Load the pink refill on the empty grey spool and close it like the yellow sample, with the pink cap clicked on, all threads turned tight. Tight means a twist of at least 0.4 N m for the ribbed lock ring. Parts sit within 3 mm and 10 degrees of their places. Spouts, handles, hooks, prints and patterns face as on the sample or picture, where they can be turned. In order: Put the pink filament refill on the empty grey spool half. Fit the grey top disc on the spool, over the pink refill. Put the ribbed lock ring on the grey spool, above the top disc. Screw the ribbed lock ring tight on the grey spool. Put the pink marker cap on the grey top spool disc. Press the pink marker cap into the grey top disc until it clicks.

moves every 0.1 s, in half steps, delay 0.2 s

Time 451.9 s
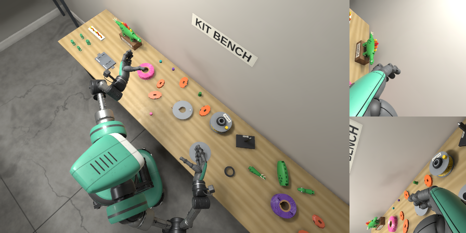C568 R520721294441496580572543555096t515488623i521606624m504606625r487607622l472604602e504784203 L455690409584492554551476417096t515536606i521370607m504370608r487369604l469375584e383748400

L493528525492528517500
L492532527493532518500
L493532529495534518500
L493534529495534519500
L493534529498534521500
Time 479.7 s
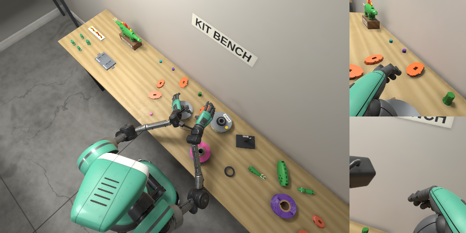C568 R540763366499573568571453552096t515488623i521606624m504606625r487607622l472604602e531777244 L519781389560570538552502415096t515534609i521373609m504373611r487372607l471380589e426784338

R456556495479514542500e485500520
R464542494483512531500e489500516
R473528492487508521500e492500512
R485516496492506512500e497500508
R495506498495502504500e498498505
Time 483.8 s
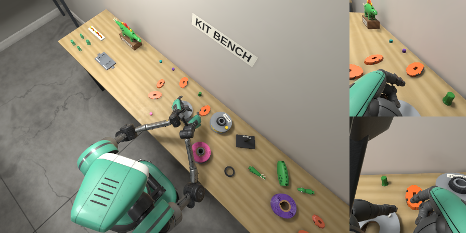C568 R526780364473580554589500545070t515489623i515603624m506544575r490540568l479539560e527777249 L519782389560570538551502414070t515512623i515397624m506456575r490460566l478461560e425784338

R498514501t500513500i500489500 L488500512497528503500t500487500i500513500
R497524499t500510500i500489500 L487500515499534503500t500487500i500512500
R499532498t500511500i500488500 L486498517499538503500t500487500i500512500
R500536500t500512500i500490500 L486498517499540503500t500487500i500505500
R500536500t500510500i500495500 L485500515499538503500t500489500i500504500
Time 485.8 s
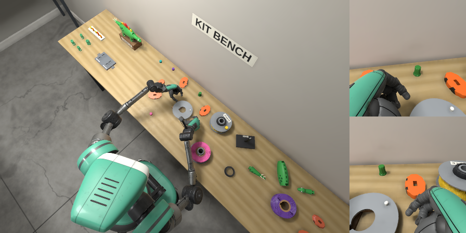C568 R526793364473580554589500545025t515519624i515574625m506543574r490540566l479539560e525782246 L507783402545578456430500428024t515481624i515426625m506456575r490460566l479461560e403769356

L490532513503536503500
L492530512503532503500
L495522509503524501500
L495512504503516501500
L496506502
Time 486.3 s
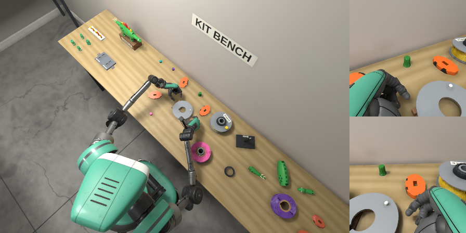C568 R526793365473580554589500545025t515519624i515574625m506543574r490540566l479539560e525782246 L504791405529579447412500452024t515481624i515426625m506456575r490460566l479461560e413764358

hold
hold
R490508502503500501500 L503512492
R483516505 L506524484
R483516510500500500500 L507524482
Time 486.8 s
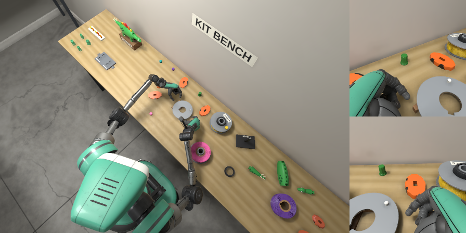C568 R525794365473580554589500545025t515519624i515574625m506543574r490540566l479539560e525782246 L504792405527580446411500455024t515481624i515426625m506456575r490460566l479461560e414764358

R490508513 L507514486
R493504514 L507508486
R494500511 L507502486
R495490509 L506492489
R495482509t501500501 L506484489
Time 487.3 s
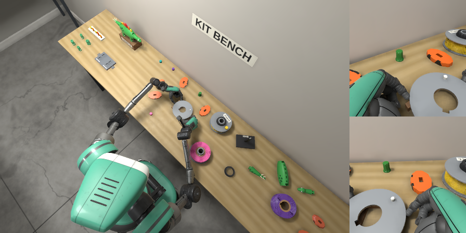C568 R523796367473580554589500545025t514519624i514575625m506543574r490540566l479539560e523783248 L505796401527580447411500454025t514481624i514425625m506456575r490460566l479461560e413767356

R494470507i501499500 L504472489i501501500
R493464505t504501501i502499500e507486510 L505466491t503499501i502501500
R493474505e508488508 L505474491
Rt505501500 Lt504499501
Rt506501500
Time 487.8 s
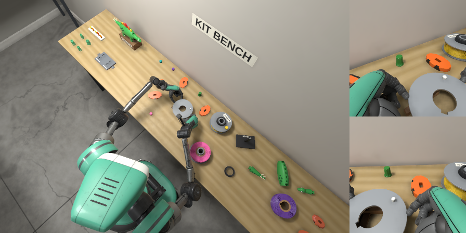C568 R523790368473580554590500544026t512519625i514575625m506543574r490540566l479539560e524780250 L505790401528580447411500454025t513481624i514425625m506456575r490460566l479461560e412766357

Ri502498500 Lt505499500i502502500
Rt507501500 Li502502501
R495494502i502498501 L505498487t506499500
R501486487503496501500t507502500i502498501 L511490471i502503501
R510476469501494502500t503502500i501499500r500500499l500500499 L518478451498498501500t506499500
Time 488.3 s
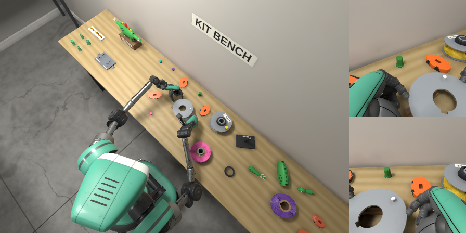C568 R523790368473580554590500544026t513518624i515575625m506543574r490540566l479539560e524780250 L505790401528580447411500454025t513481624i514424626m506456575r490460566l479461560e412766357

R519462448501492502500t502502500i501498500m500500499 L524464426498496501500
R525452432501490502500 L527454407498494501500t506499500i502504500
R529446422501490502500i501498500m500500499r500500499l500500499 L530450399496494500500i502504499
R531446421501488502500t503502500m500500499 L531450397496492500500t506499500e483506497
R532452418499488503500 L532454394496492502500
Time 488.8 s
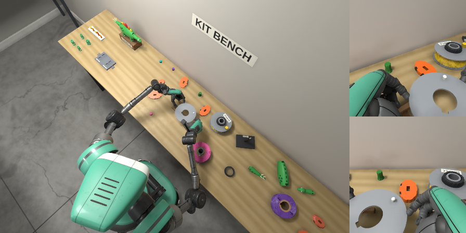C568 R530780352470580552587501549026t512519624i514575626m506543573r491540565l479539559e531780238 L510780385530580448414499449025t515482625i515426626m506457575r490460566l479461560e407770356

R533458416499488503500e535482426 L531458392498492501500t506498500i502502500
R533470411499486503500 L533470387497492499500t506497500
R535480410499486503500 L534484384496492500500t505497500
R536496408499486503500 L534498384496492500500t505496500
R536508408501486502500 L533508383496492500500
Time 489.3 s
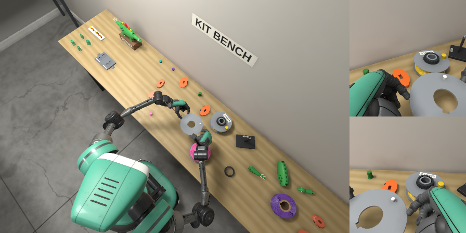C568 R540771329464580548582503557025t511519624i514576625m506543573r491540565l479539558e539776217 L518772359534580451419498441026t515482625i516426625m506456575r490460566l479461560e406772354

R534520409501486502500 L533518383496490502500
R533526411499488503500 L534526384498490501500i501502500
R532528414498488501500 L534528389497492499500
R528528420500488500500 L531528397497492499500t505496499
R517530444501490502500 L523530422
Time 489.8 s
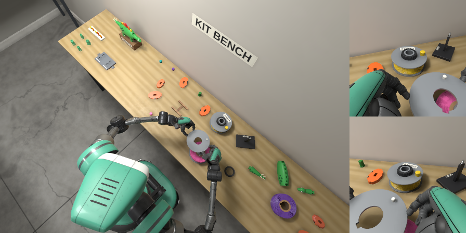C568 R551776304459581543576504565025t511520624i514576625m506543573r491540565l479539558e537770190 L526777332538579453425497434025t515482625i515426625m506456575r490460566l479461560e413778348

R507530471 L514528452497498499500t504496499
R497520493 L507518477
R492508501 L505508487t504496500
Lt501498500i500501500m500500499r500500499l500500499
Lt500499500
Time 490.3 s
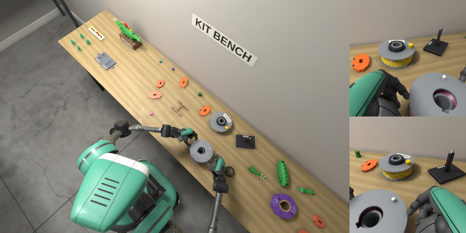C568 R554782296457581541574504568025t511520624i514576625m506543573r491540565l479539558e534767180 L529782323540579453428496431025t515481624i515425625m506456575r490460566l479461560e416782344

R491502504 L505500491m500500498r500500498
R489508505501500497500 L501508493501502497500l500500499
R486514504503500497500 L499516494502504495500
R486518504 L499522494
R491522504502498499500 L501522493
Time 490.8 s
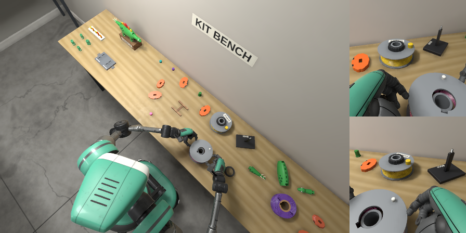C568 R554784296459581542574503567025t511520624i514576625m506543573r491540565l479539558e533767179 L528784323541579454427498431025t513481624i514425625m506456573r490460564l478461558e415783344

R493522505 L503520492
R495518502 L504516494
R498508496 L497508499
R505500491 L492500506
R510488487 L489488509
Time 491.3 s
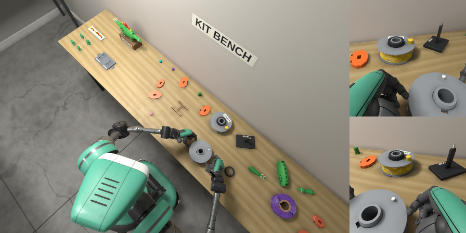C568 R554788295459581542574502568025t513520624i514575625m506543573r491540565l479539558e532769178 L528789323541579454427498432025t514481624i514425625m506456573r490460564l478461558e412784343

R510480487 L489480514
R506484493t501499500i500501500m500500502r500500502l500500501 L493484510t500501500m500500502r500500502l501500501
Rt500499500i500501500 L497494503
R502498499
hold
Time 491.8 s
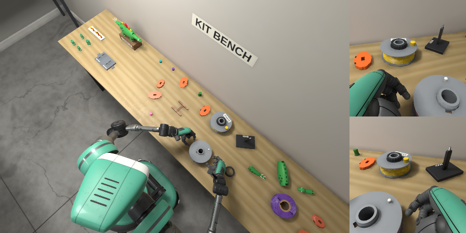C568 R555785293459581542573502568024t515520624i515574625m506543574r491540566l478539559e532767177 L526786325541579453426498432024t515481624i515426625m506457574r490460566l479461559e411783344

hold
hold
R503486516505498496500 L501492522t500503500i500497500
R507474536509496490500 L503484542
R514478562513494485500 L503480551e498478521
R519490577516492482500 L502484543
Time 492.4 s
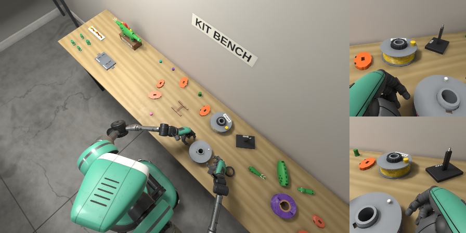C568 R556783295460581543573499569025t515520624i515575625m506543574r491540566l478539559e534768180 L526785328541579454426498432027t515482624i515424625m506457574r490460566l479461559e411782346

R515496570517492484500 L501490526
R511498550514496487500
R507500525508498494500 L500498500
hold
hold
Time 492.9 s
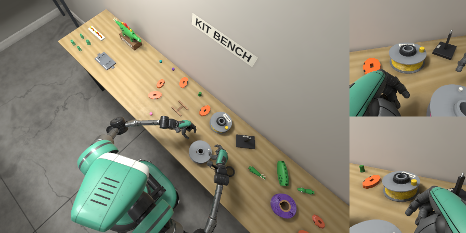C568 R560781311468580551568482571025t515520624i515575625m506543574r491540566l478539559e535774192 L526782335541579453426498432029t515484624i515423625m506457574r490460566l479461559e410779348

hold
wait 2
L501500497
hold
L500500500
hold
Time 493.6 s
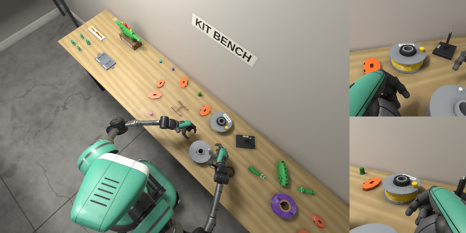C568 R560781312468579552567481571025t515520624i515575625m506543574r491540566l478539559e535774192 L527782335541579453426498432029t515484624i515423625m506456574r490460566l479461559e411779348

hold
R500514504
R499524512
R496520526
R493506538 L500500500
R485502541
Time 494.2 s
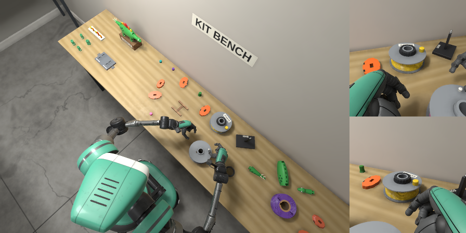C568 R560785314467579551567481572025t515520624i515575625m506543574r491540566l478539559e535776194 L527782335541579453426498432029t515484624i515423625m506457574r490460566l479461559e411779348

R480500539
R476500535
R472500530t500499501
R472500521
R475500513
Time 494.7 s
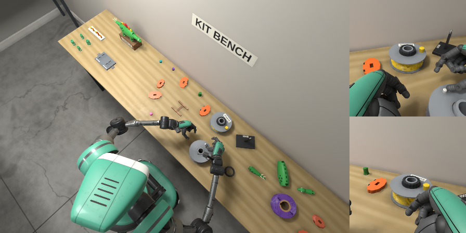C568 R555785324467579551567481572025t515519624i515575625m506543574r491540566l478539559e535780203 L527782335541579453426498432029t515484624i515423625m506456574r490460566l479461559e411779348

R482500508
R485502506t500499500
R491502504
R497500503
R509490505t500498500
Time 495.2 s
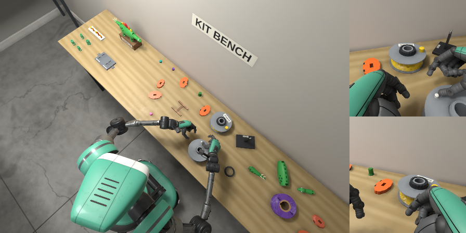C568 R550785326467579551567481571024t515520625i515575625m506543574r491540566l478539559e534781205 L527782335541579453426498432029t515484624i515423625m506457574r490460566l479461559e411779348

R515482509
R499480512
R476484515
R463488514t500501500
R461490515
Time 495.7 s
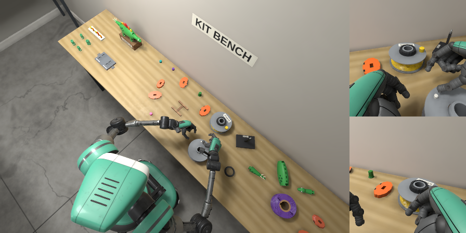C568 R550782329467579551567481571026t515519625i515575625m506543574r491540566l478539559e535781208 L527782335541579453426498432029t515484624i515423625m506457574r490460566l479461559e411779348

R464494512
R470494511
R483496505
hold
hold
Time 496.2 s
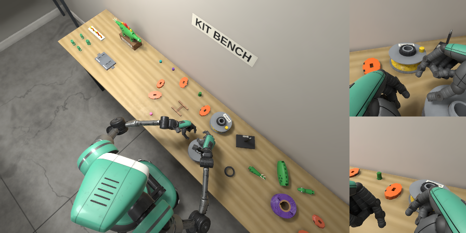C568 R542780332468579552568481571025t515519625i515575625m506543574r491540566l478539559e533783212 L527782335541579453426498432029t515484624i515423625m506456574r490460566l479461559e411779348

hold
R503494497498492501500
R506488493495484504500
R512480488494478507500
R513478485491472509500
R514480483489468509500
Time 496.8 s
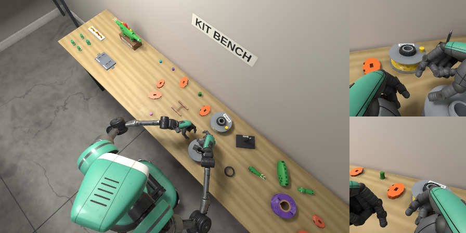C568 R542779331462580547562484577025t515519625i515575625m506543574r491540566l478539559e536780212 L527782335541579453426498432029t515484624i515423625m506457574r490460566l479461559e411779348

R514486483489466509500
R512494484489466509500
R511498484488466507500
R511500484488466507500
R511498484487466506500
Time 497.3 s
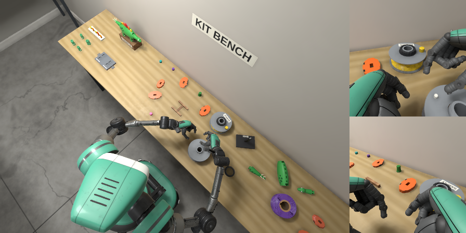C568 R545775325445580525538497592025t515519625i515575625m506543574r491540566l478539559e541773217 L527782335541579453426498432029t515484624i515423625m506457574r490460566l479461559e411779348

R511500484487466506500
R510502483487466506500
R508510483486466504500
R509518485486466502500
R510524487486468502500
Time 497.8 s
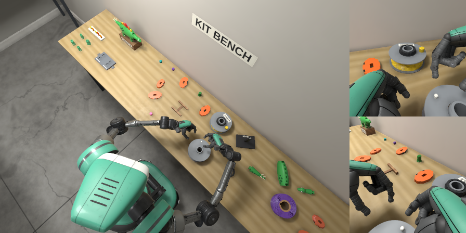C568 R548776320437578498507509599025t515519625i515575625m506543574r491540566l478539559e544767228 L527782335541579453426498432029t515484624i515423625m506456574r490460566l479461559e411779348

R508528488488472503500
R505532491492482501500
R500532496497492499500
R499520498499498498500
R499508498
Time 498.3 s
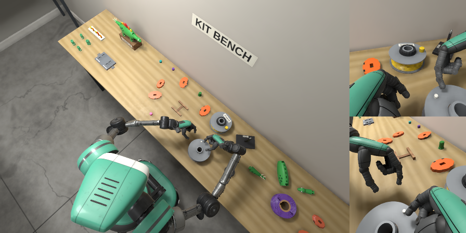C568 R549783316439575475484519597025t515519625i515575625m506543574r491540566l478539559e544764235 L527782335541579453426498432029t515484624i515423625m506456574r490460566l479461559e411779348

R500500500500500500500
hold
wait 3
R493498503
R488498507
R486500508
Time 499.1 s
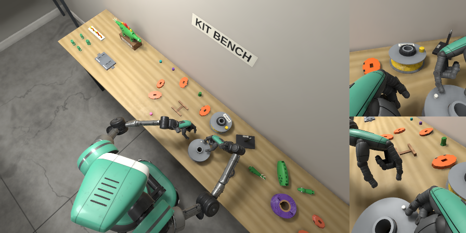C568 R549785316439575475484519597025t515519625i515575625m506543574r491540566l478539559e543765235 L527782335541579453426498432029t515484624i515423625m506457574r490460566l479461559e411779348

R487500506
R493500503
hold
hold
R513486494
